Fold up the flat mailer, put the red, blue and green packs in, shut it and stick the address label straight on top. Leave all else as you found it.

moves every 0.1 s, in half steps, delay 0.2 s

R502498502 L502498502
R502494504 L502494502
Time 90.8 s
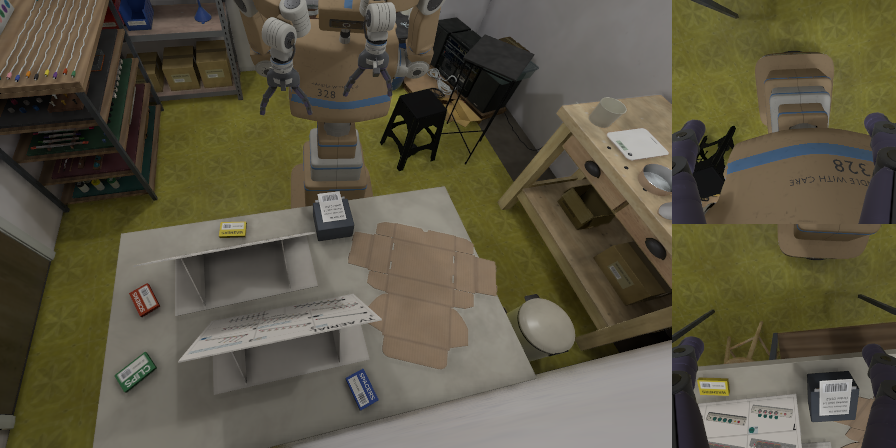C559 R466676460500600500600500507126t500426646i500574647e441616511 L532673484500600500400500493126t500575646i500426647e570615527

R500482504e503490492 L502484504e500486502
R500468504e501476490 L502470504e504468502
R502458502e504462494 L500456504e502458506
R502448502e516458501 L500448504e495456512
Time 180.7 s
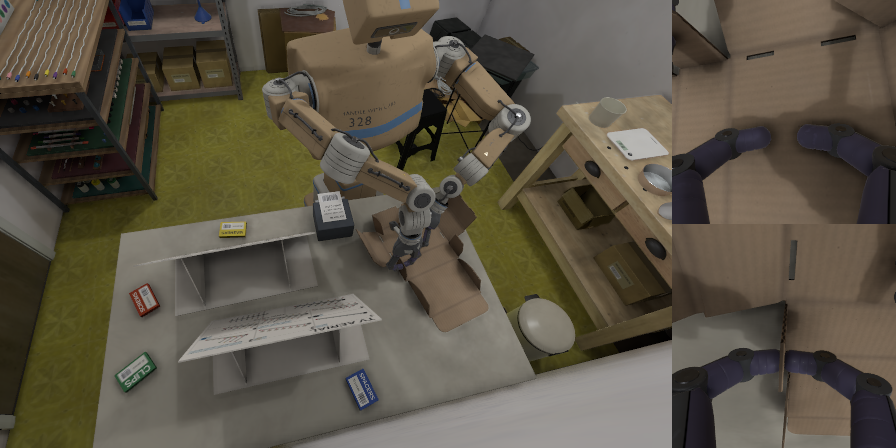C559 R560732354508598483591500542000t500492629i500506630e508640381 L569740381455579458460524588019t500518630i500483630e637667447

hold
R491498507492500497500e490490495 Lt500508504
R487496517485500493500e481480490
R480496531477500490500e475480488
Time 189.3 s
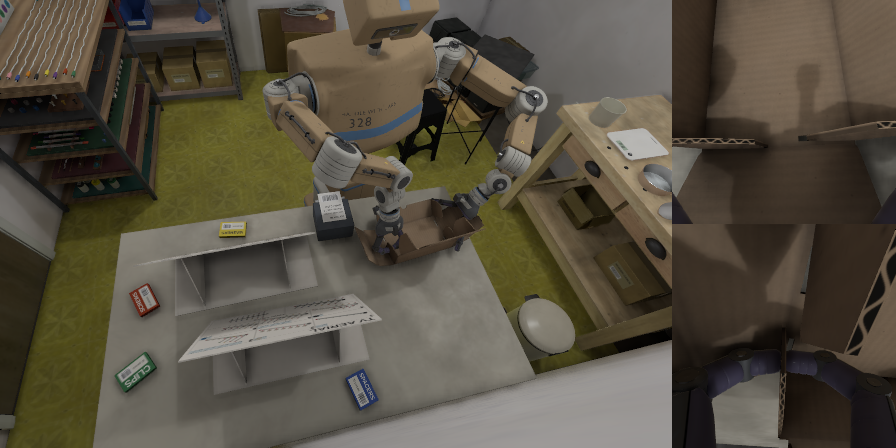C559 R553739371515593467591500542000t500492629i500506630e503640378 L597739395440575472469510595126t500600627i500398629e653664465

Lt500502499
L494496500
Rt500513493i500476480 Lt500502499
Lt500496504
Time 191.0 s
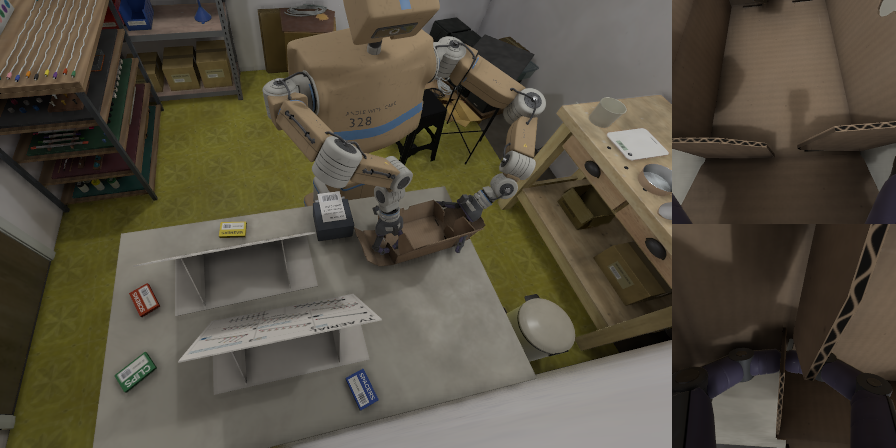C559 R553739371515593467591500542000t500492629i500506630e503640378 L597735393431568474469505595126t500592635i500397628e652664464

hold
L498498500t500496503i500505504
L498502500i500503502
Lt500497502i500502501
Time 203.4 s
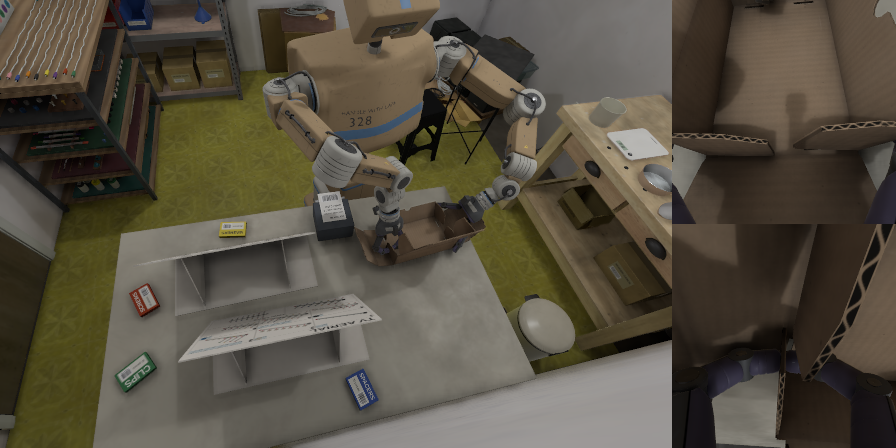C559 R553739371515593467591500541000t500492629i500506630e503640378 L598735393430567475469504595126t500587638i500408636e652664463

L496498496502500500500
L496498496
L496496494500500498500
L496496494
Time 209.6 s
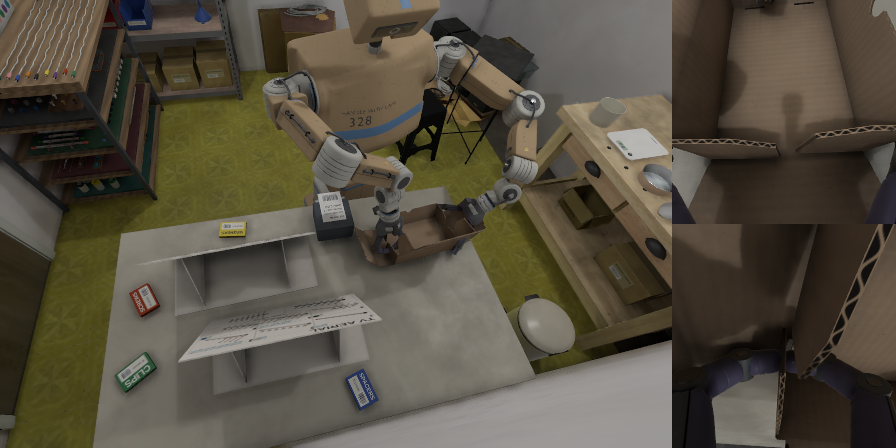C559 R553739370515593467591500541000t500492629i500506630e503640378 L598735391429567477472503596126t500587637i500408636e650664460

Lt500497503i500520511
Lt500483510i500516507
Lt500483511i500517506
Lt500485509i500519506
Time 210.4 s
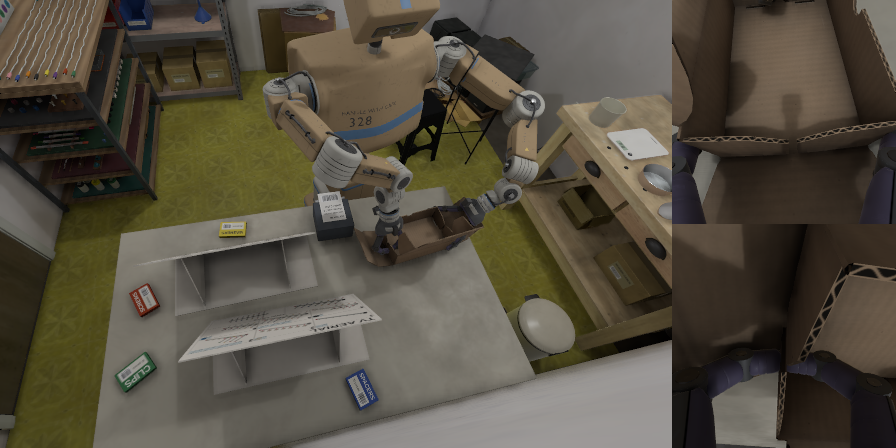C559 R552739370515593467591500541000t500492629i500506630e503640378 L598735391429567477471503596126t500584642i500433648e650664460

L494498500
hold
Rt500509496i500480484
Rt500503499i500492495
Rt500499500i500501500
Rt500497500i500503500
Rt500495500i500506500
Rt500486500i500516500
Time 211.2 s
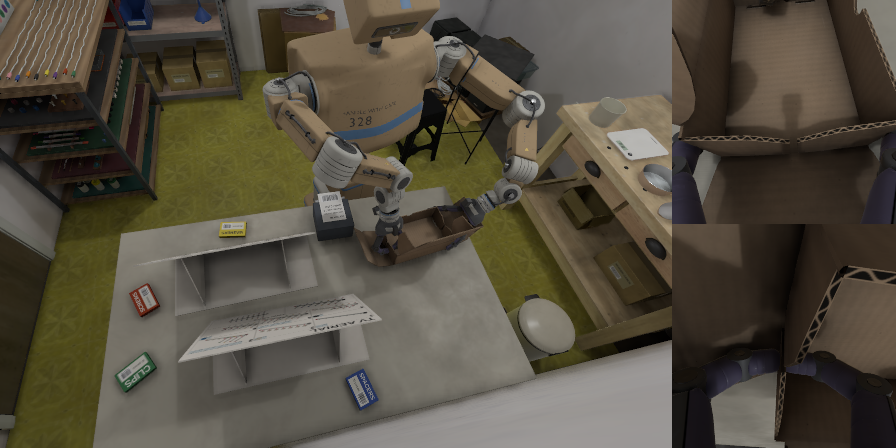C559 R552739371515593467591500542000t500490630i500506630e503640378 L598735391429567477471503596126t500584642i500432648e650664460

Rt500485501i500513501
Rt500486501
Rt500491501
Rt500495500
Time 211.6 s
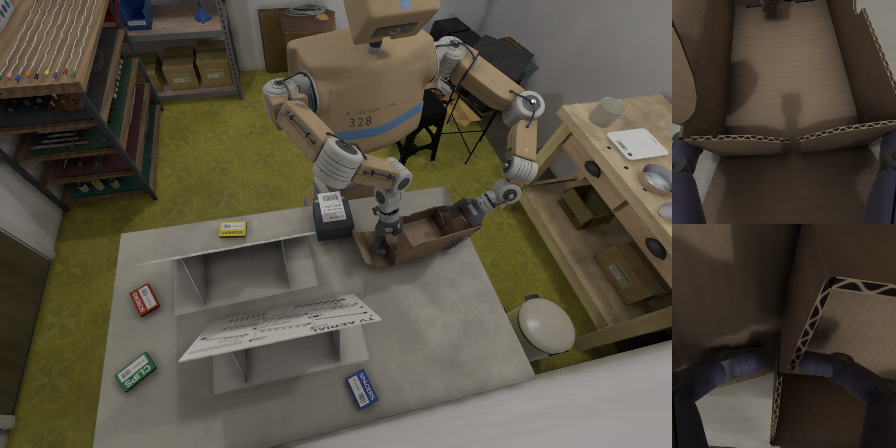C559 R552740371515593467591500542026t500477630i500519630e503640378 L598735391429567477471503596126t500584642i500432648e650664460

hold
Rt500500501
Rt500502500
Rt500503500
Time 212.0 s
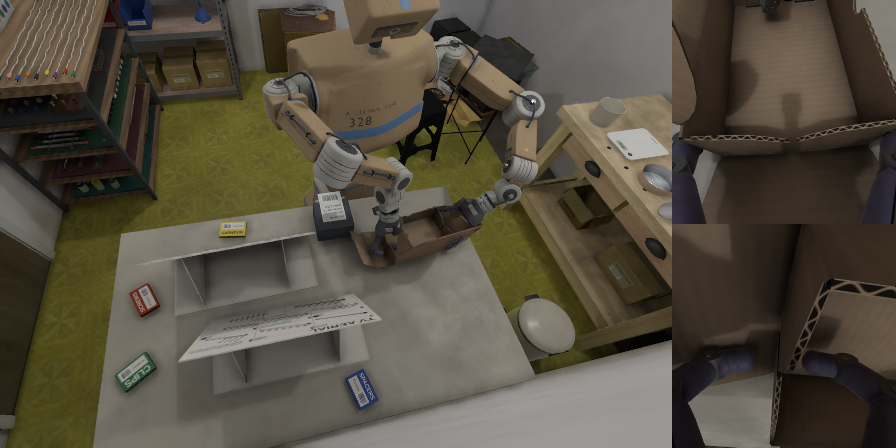C559 R552740371515593467591500542034t500470630i500521631e503640378 L598735391429567477471503596126t500584642i500432648e650664460

Rt500504500
Rt500504500
Rt500504500
hold
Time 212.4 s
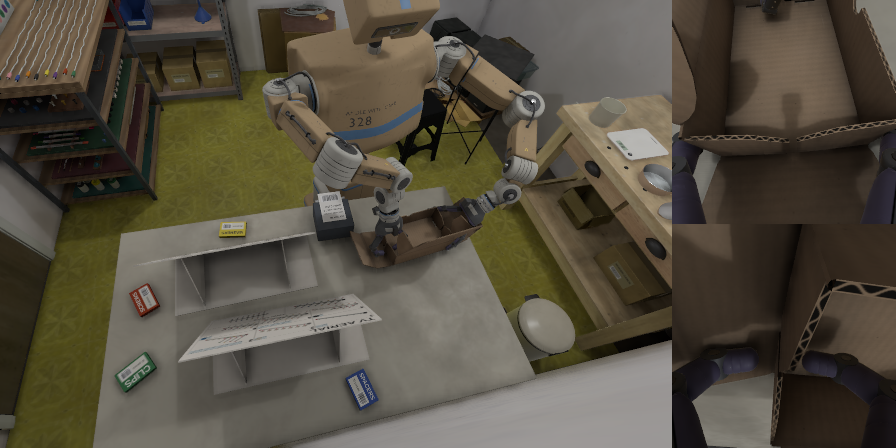C559 R552740371515593467591500542031t500474630i500521631e503640378 L598735391429567477471503596126t500584642i500432648e650664460

Rt500502500
hold
R498496502
R496486502500502500500
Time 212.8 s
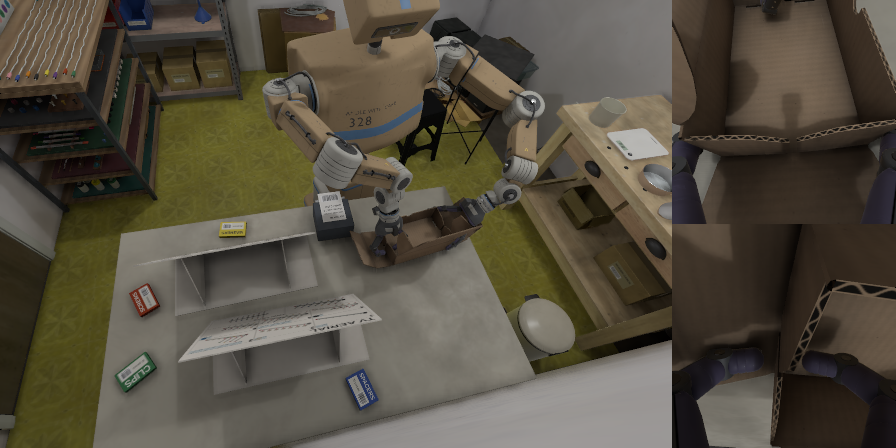C559 R552740371515593467591500542027t500477630i500521631e503640378 L598735391429567477471503596126t500584642i500432648e650664460

R496474504498506500500
R493450511498512498500
R488428519498514496500t500501500e495448510
R482418531500510494500
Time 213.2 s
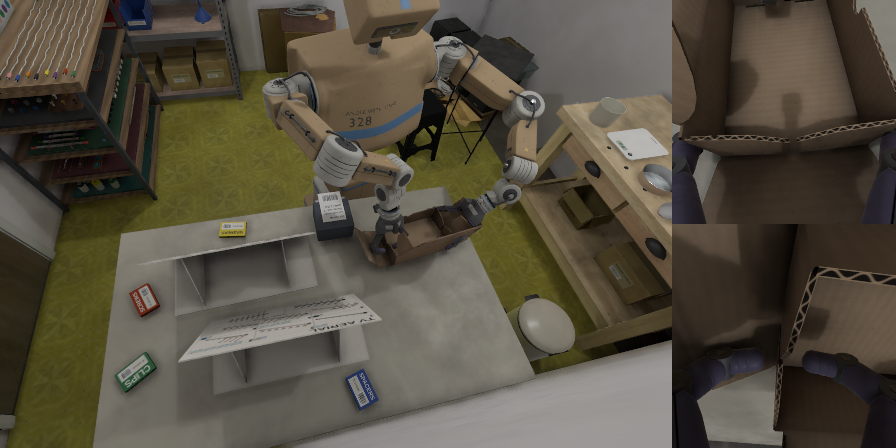C559 R552734372514593466593500538027t500478630i500521631e503636378 L598735391429567477471503596126t500584642i500432648e650664460

R477418540505504492500
R467420534507502487500
R458424525509502485500
R463442513511502487500
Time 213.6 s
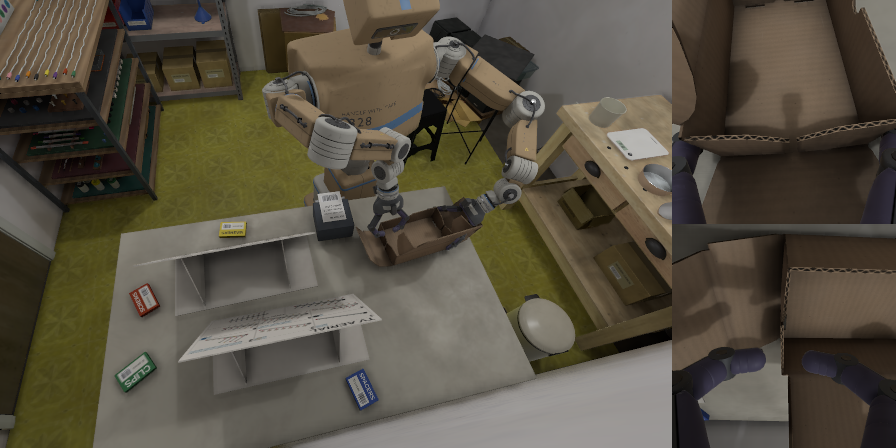C559 R548719378518593467594494534026t500478630i500521631e499626379 L598735391429567477471503596126t500584642i500432648e650664460

R474464504509502491500
R486482501504500494500
hold
hold
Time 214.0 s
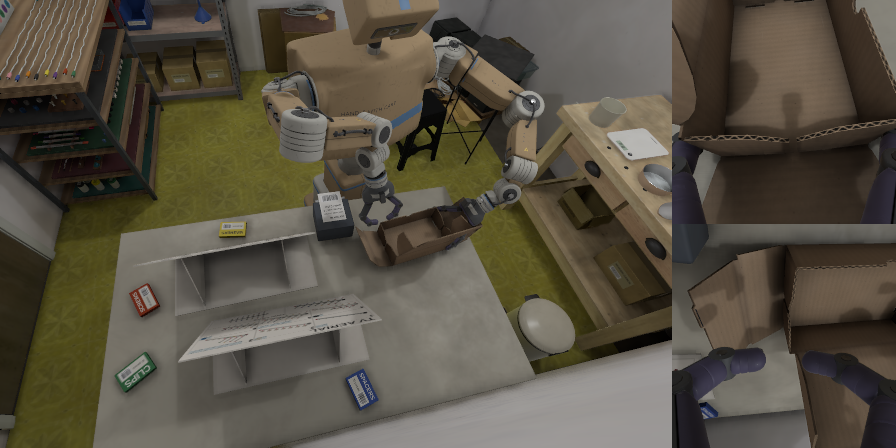C559 R542708381526592472593483532026t500478630i500521631e483619376 L597735391429567477471503596126t500584642i500432648e650664460

hold
hold
Rt500494506i500506506
Rt500479515i500522515
Rt500464517i500541517
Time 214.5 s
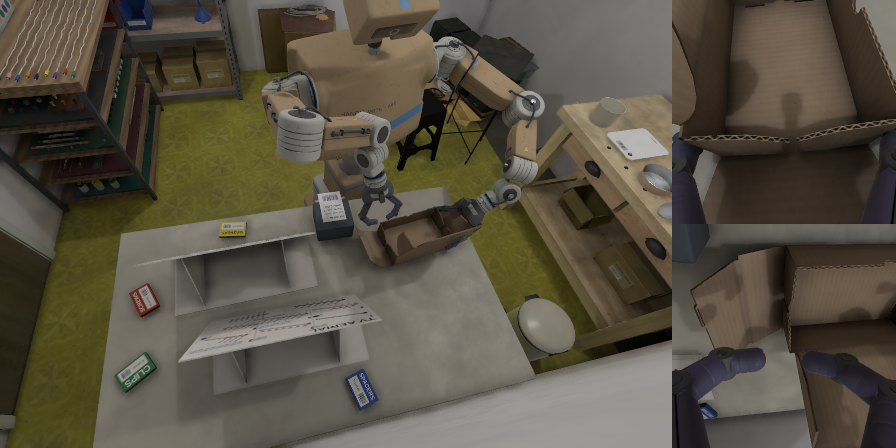C559 R542708381526592472593483532026t500478631i500521631e483619376 L598735391429567477471503596126t500584642i500432648e650664460

Rt500456510i500546510
Rt500468502i500532502
Rt500482498i500516498
hold
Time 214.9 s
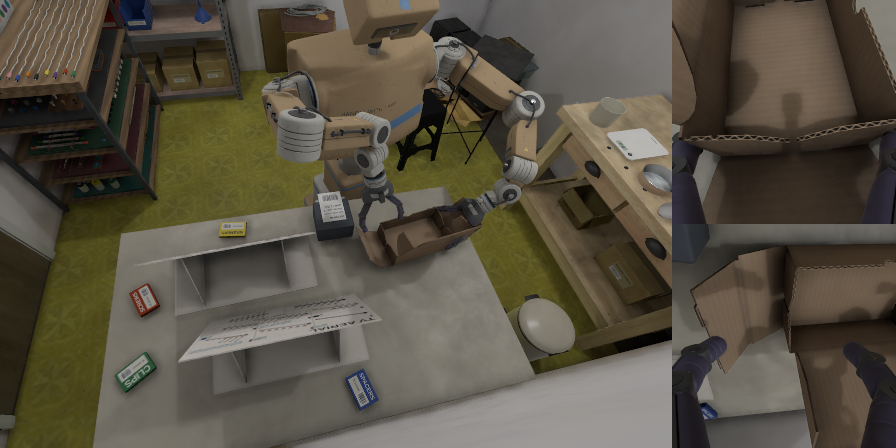C559 R542708381526592472593483532112t500437649i500565649e483619376 L598735391429567477471503596126t500584642i500432648e650664460

hold
Rt500503499i500494499
Rt500504501i500487502
Rt500524506i500467505
Rt500525506i500462503
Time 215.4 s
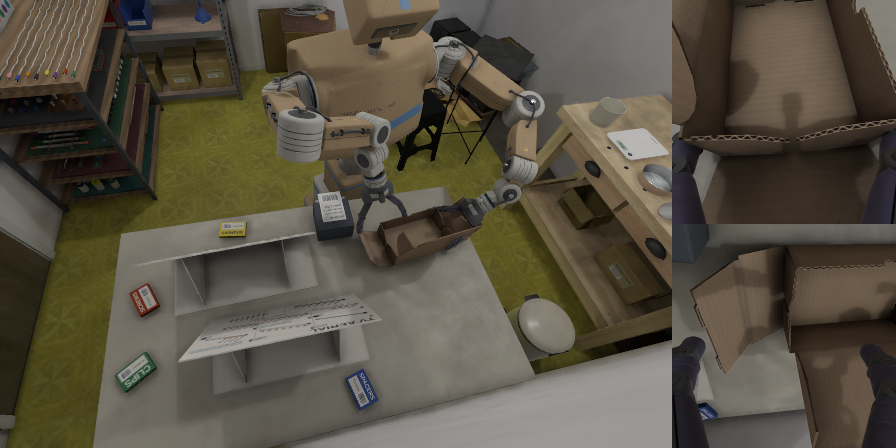C559 R542708381526592472593483532122t500429646i500567647e483619376 L598735391429567477471503596126t500584642i500432648e650664460

Rt500525505i500462500
Rt500521502i500471496
Rt500517500i500482496
Rt500512499
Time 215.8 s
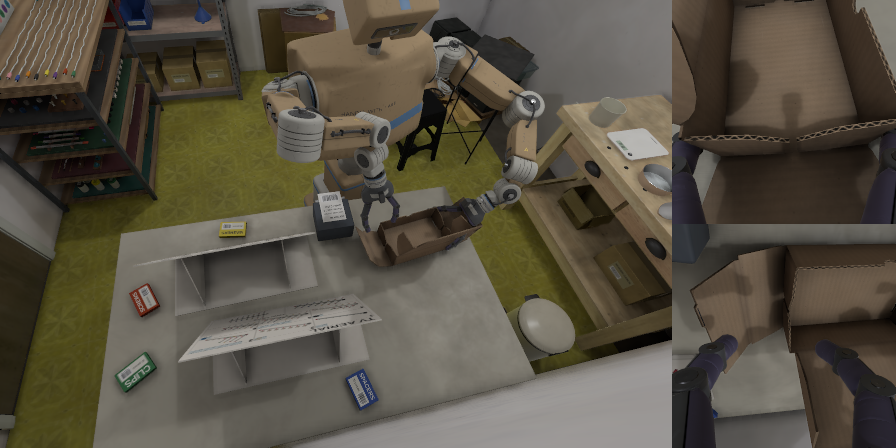C559 R542708380526592472593483532052t500458653i500526649e483619376 L598735391429567477471503596126t500584642i500432648e650664460

Rt500510498
Rt500510496
Rt500510496
Rt500509496
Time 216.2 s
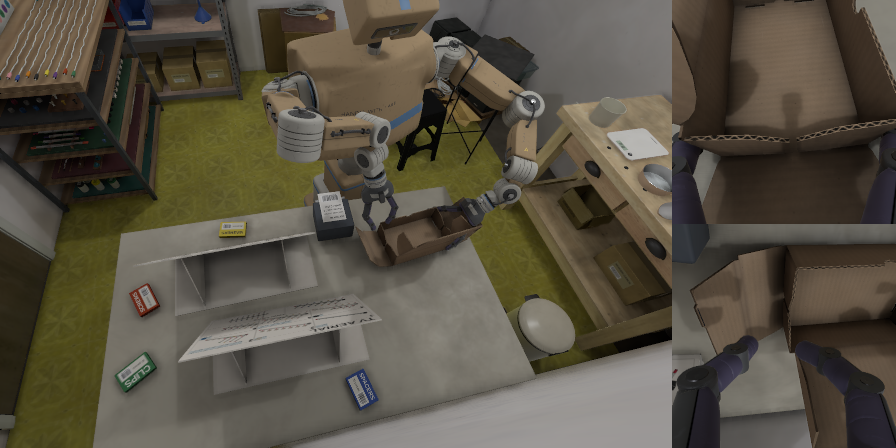C559 R542708380526592472593483532027t500473651i500517647e483619376 L598735391429567477471503596126t500584642i500432648e650664460

R496498502t500503497i500503500
R484498495502500496500
R465500483505500492500
R438504467505500486500t500499499e394524476
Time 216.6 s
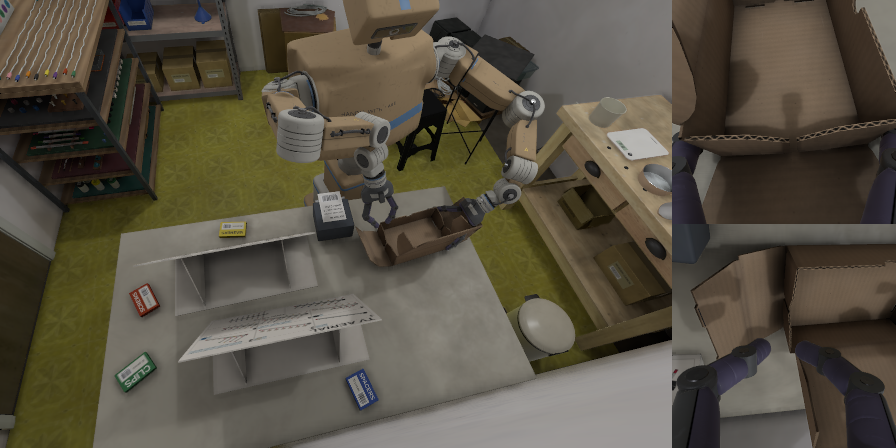C559 R542708380527592473593483532020t500481647i500518647e483619376 L598735391429567477471503596126t500584642i500432648e650664460

R419510458507500483500e353540480
R413520457509498483500e338562493
R417534459509498483500e347578510
R440554471505500486500e386574515
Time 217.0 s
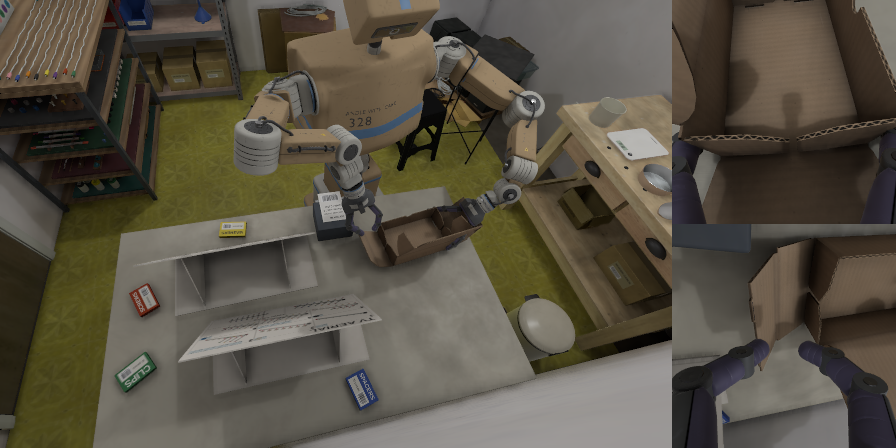C559 R528710373536590477591471531024t500480646i500520647e461624372 L598735391429567477471503596126t500583642i500432648e650664460

R463570485503500490500
R484560495500500494500
R498542500
R502522504
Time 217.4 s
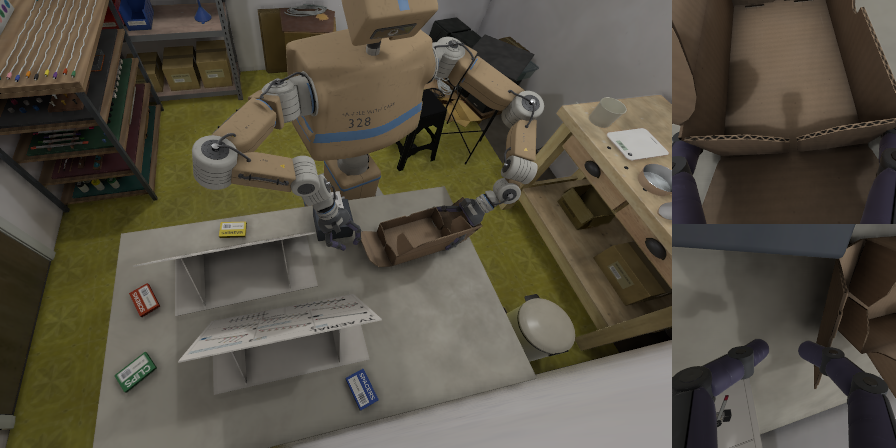C559 R517723367545588481587462530024t500479646i500520647e436640374 L597735391429567477471503596126t500583642i500432648e650664460

hold
hold
hold
hold
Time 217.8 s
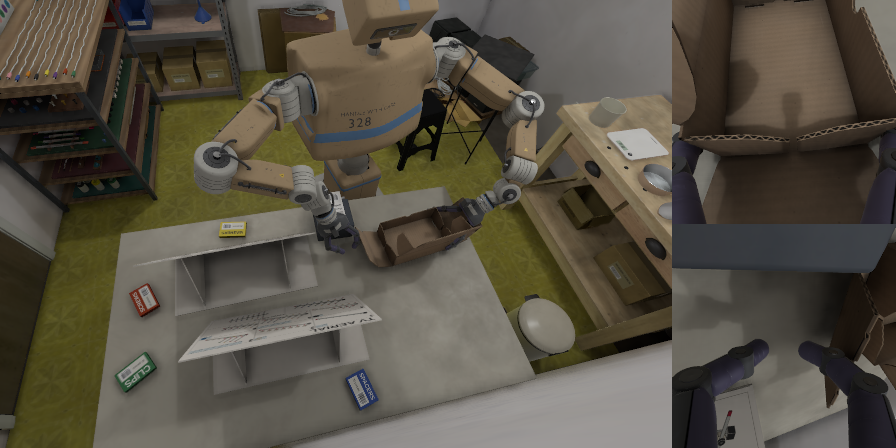C559 R517727367545587481587461530024t500479646i500520647e435644374 L597735391429567477471503596126t500583642i500432648e650664460

hold
R502496502
R504494502
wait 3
R510500507505500492500
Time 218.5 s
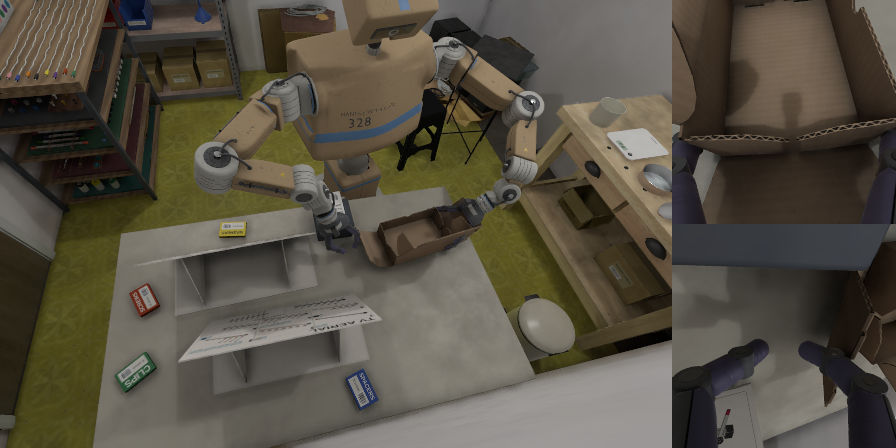C559 R518726367545587481587461530024t500479646i500520647e436644374 L597735391429567477471503596126t500583642i500432648e650664460

R521502510507500485500
R531502510508500479500
R539498513508500473500
R543492515510500469500
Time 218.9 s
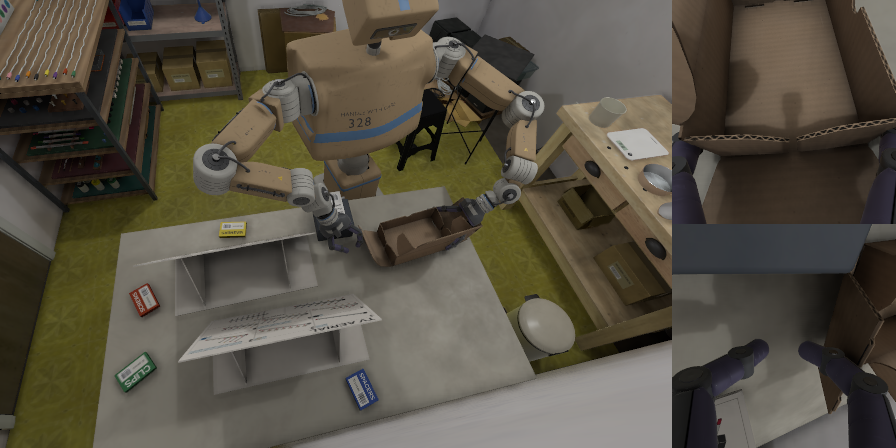C559 R521727369552584484584454529024t500479646i500520647e434646374 L597735391429567477471503596126t500583642i500432648e650664460

R541484515511500467500
R539480515510500469500
R541480517508500473500
R543484517506500478500e517514493
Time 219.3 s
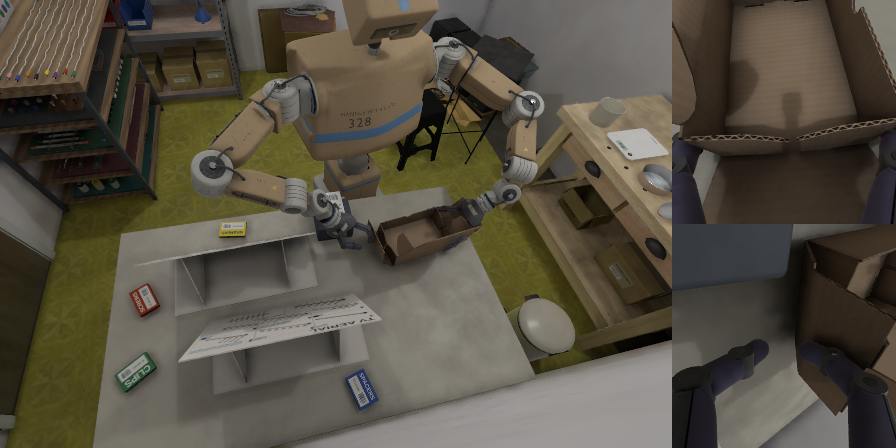C559 R532725372571570491570432523024t500479646i500520647e430654377 L597735391430567477471503596126t500583642i500432648e650664460

R545488520505500484500e525512488
R541492517503500490500i500501500e529512486
R535496515
R529500512
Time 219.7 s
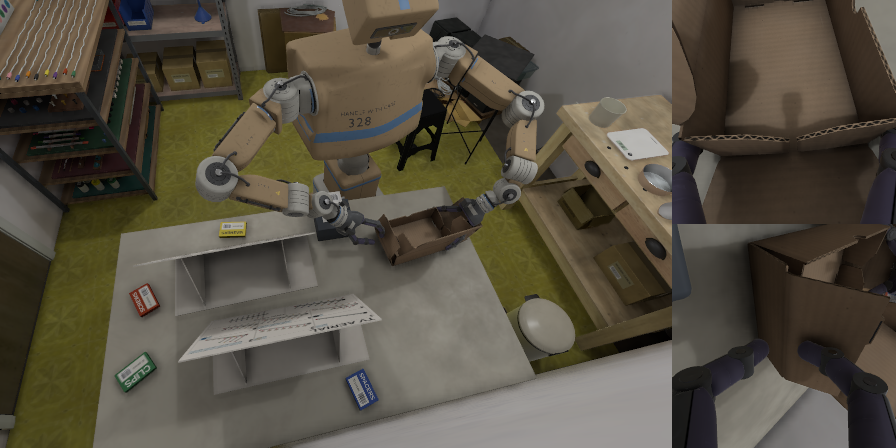C559 R541722375579561493561423521022t500479646i500518646e434657375 L597735391429567477471503596126t500583642i500432648e650664460

R527504512498498504500i500503501
R523510512495498512500
R521516512494500520500i500505502
R517520511492500527500i500506502
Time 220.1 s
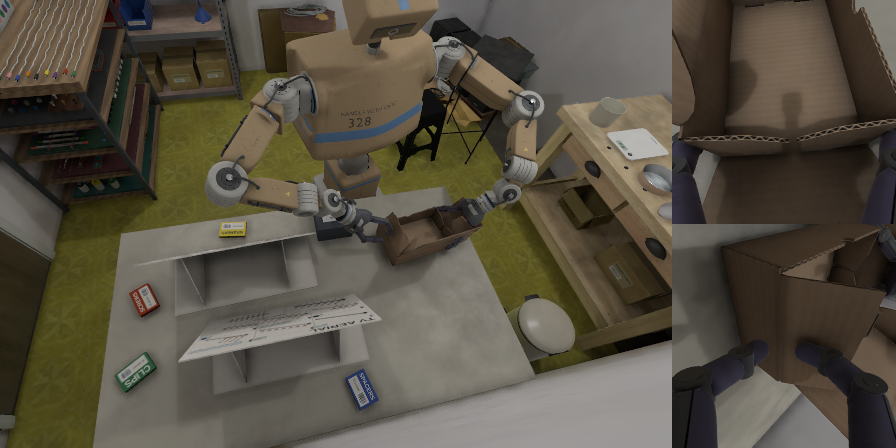C559 R547723377578563493563425522021t500480646i500517645e441657372 L598735391430567477471503596126t500583642i500432648e650664460

R515520509490500531500i500506502
R511522507490500529500i500503502
R508522505490500527500t500501500i500500501
R502524502492500521500t500506498i500490497
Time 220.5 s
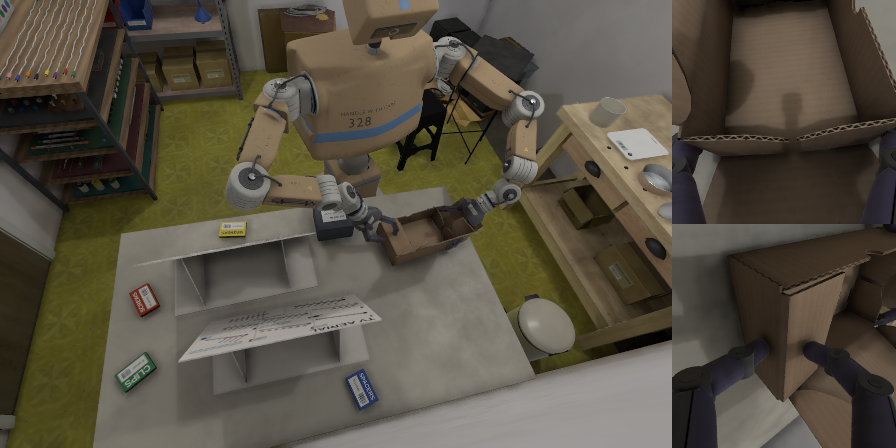C559 R550726378566574489574438526028t500479646i500524647e452653368 L598735391429567477471503596126t500584642i500431647e650664460

R498524500495500518500i500488496
R498522502495500514500t500505499
R498516502i500492498
R496510502498500504500
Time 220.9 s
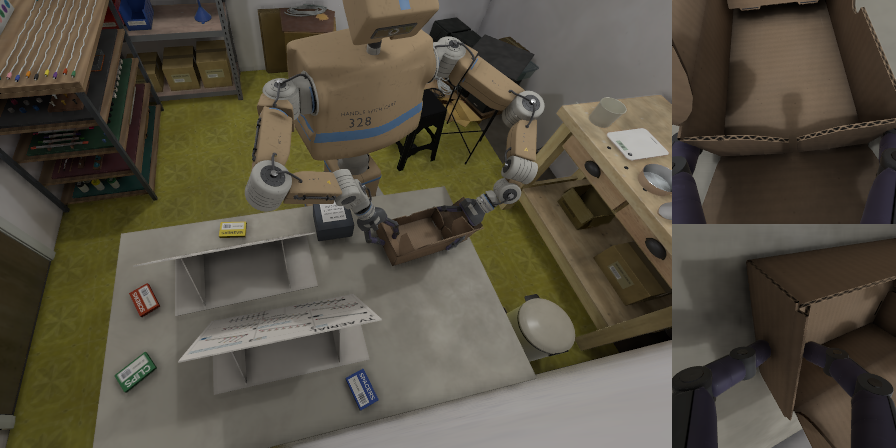C559 R550731378555582485582450529022t500482644i500521646e464650367 L598735391429567477471503596126t500584642i500431647e650664460

Rt500504499i500493498
Rt500506499i500491498
Rt500506498i500489497
R498500502500500502500t500507498i500488497
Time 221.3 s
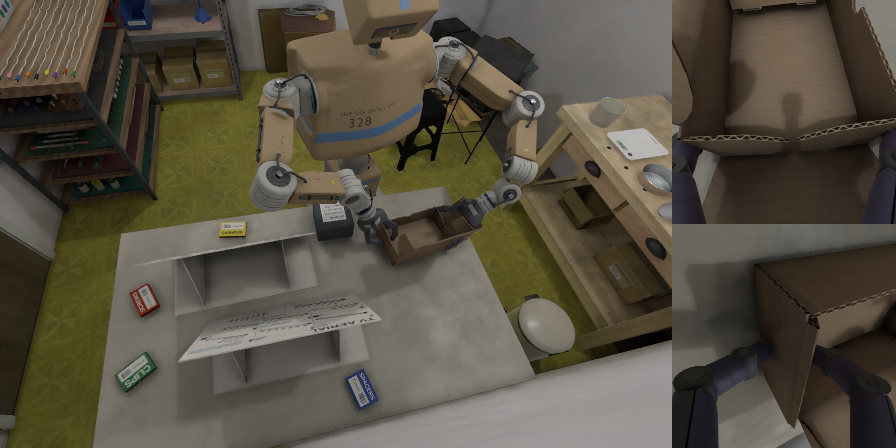C559 R550733378553583484583452529019t500483645i500519645e467650367 L598735391429567477471503596126t500584642i500431647e650664460

R500500502497500508500i500487496
R500500502493500515500t500508497i500485495e550476504
R500500502490502523500t500510497i500484495
R500500502486502529500t500511496i500484494
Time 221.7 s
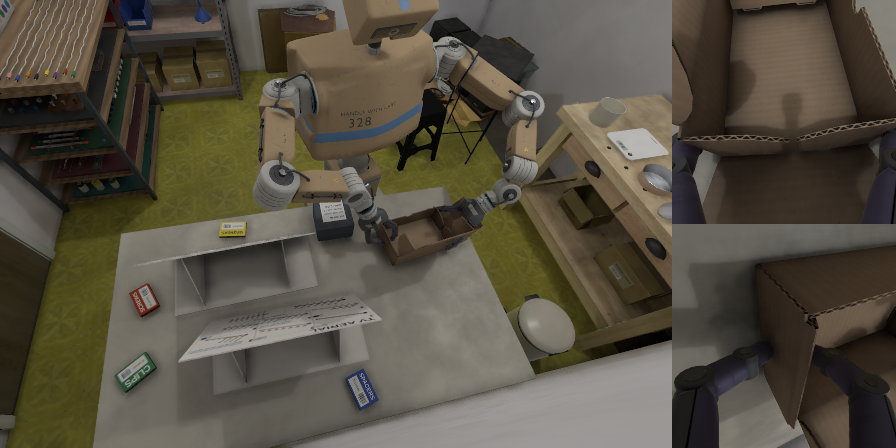C559 R550733378550585483585456530018t500484645i500518645e469649367 L598735391429567477471503596126t500584642i500431647e650664460

R498498502483502533500
R496498502483502535500t500513495i500483494
R496498500485502535500t500514494i500482494
R496498500485502533500
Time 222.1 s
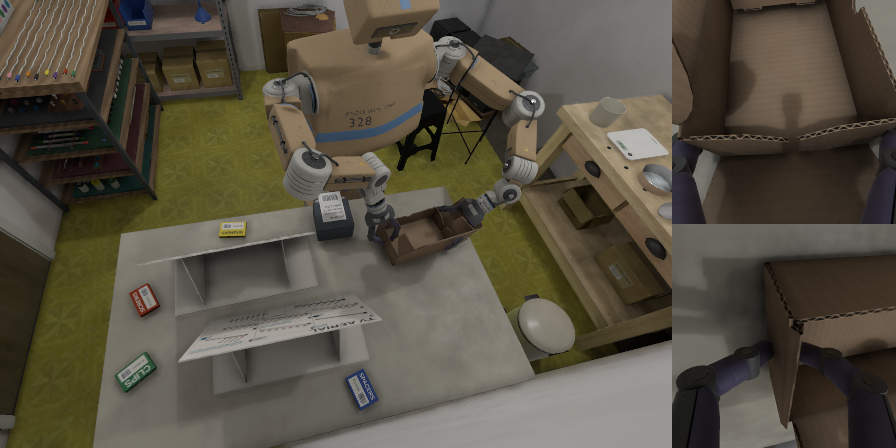C559 R550733378529592473593481533014t500485645i500516644e491641372 L598735391429567477471503596126t500583642i500431647e650664460

R494498500486500527500t500514494i500481493e567482539
R492498499491500517500t500515493i500480492
R492498499495502510500
R492498497498502506500t500516492i500478491
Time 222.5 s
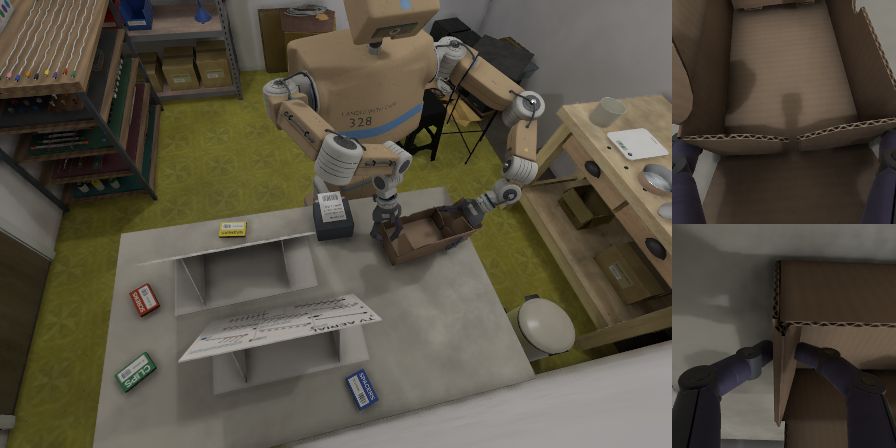C559 R550733378512593465594501533011t500487645i500514644e505637379 L598735391429567477471503596126t500583642i500431647e650664460

Rt500517491
R492498497498500502500t500518491i500477490
Rt500519490i500476489
hold
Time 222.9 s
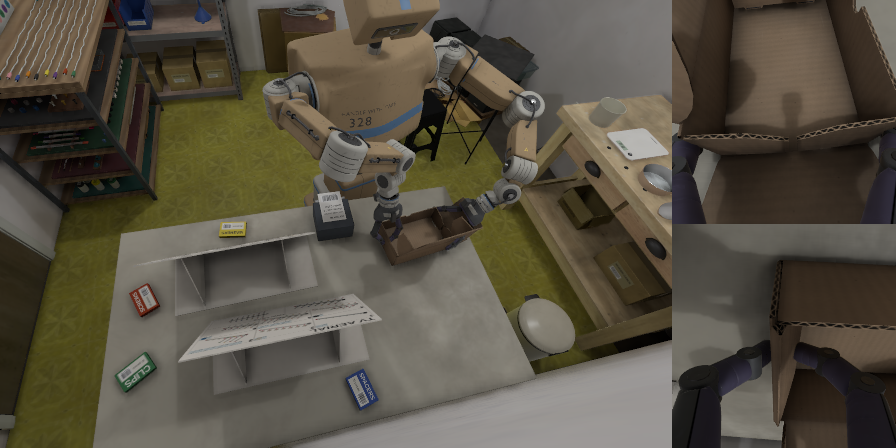C559 R550733378510593465594502533011t500487645i500514644e506637380 L597735391429567477471503596126t500583642i500431647e650664460

Rt500520489i500474488
Rt500521489i500473487
R494498500t500521488i500472486
R496498500
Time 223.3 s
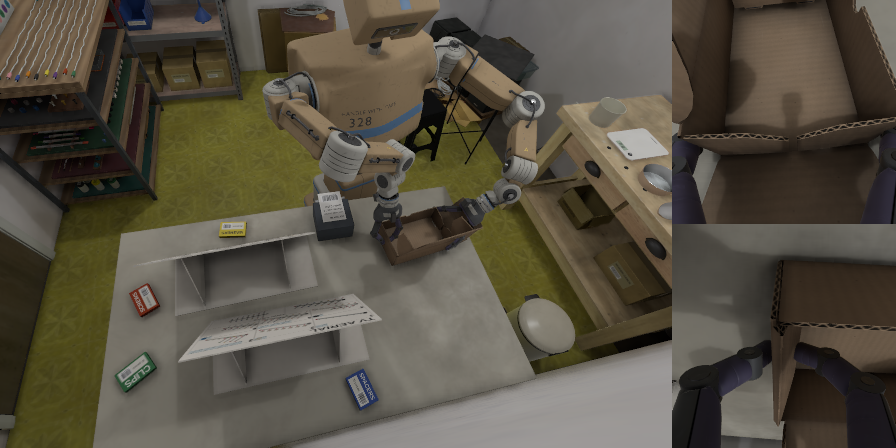C559 R549733378510593465594502533010t500487644i500514644e506637380 L597735391429567477471503596126t500583642i500431647e650664460

R498500500
hold
R498500502
R500500502
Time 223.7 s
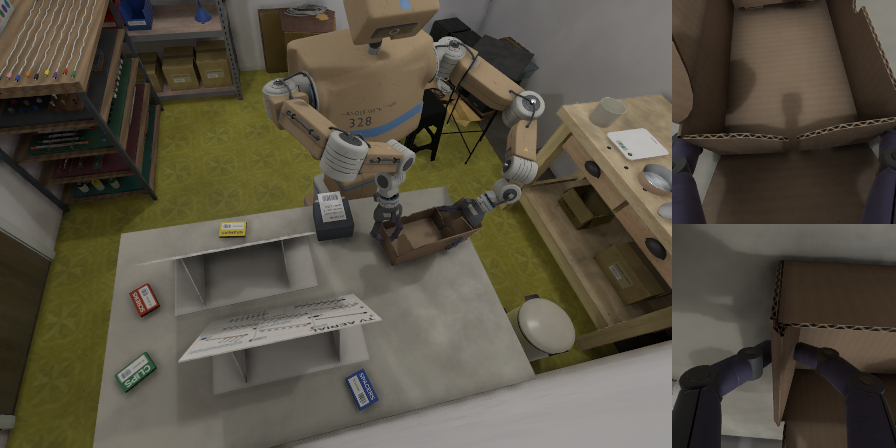C559 R549733378510593464594503533009t500488644i500513643e507637380 L597735391429567477471503596126t500583642i500431647e650664460

hold
Rt500522488
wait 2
Lt500496502i500498500
Lt500499500i500500501
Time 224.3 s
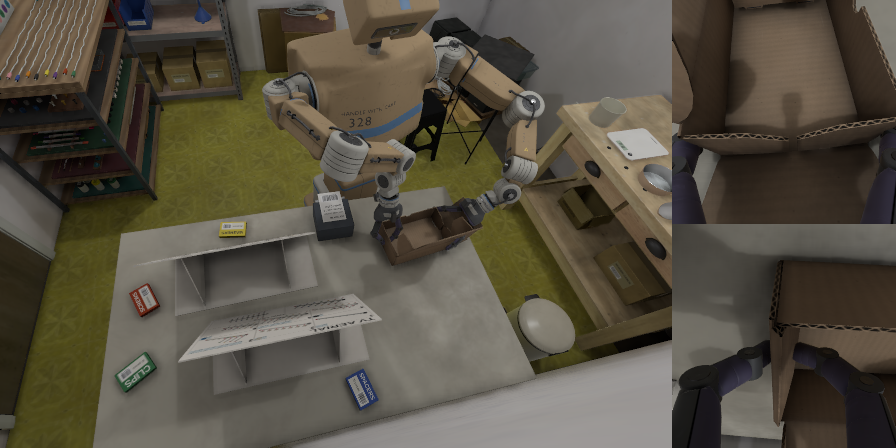C559 R550733378510593464594503533009t500487644i500513643e507637381 L598735391429567477471503596126t500583642i500431647e650664460

Lt500502498i500498500
Lt500504497i500498500
Lt500508494i500490495
Lt500507494i500484490
Lt500502498
